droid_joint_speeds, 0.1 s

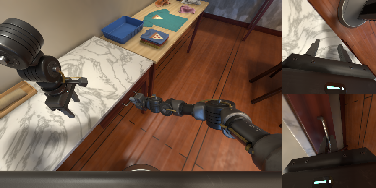R joints 49 12 -99 63 4 -5 -29, 592 64 740, 48 72 -50, -28 -41 -87, 10. L joints 113 42 -114 139 -72 5 94, 380 270 1012, 0 -1 -100, -100 0 0, 60. Torso joints 778. Base. Head 0 54. Camera 123 0 1464, 58 0 -81, 0 -100 0

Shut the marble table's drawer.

[0.01, -0.02, 0.01, -0.04, -0.01, 0.02, 0.01, 0.99, 0.00, 0.00, 0.00, 0.00, 0.00, 0.00, 0.00, 0.46, 0.000, 0.000, 0.000, 0.00, 0.00, 0.00]
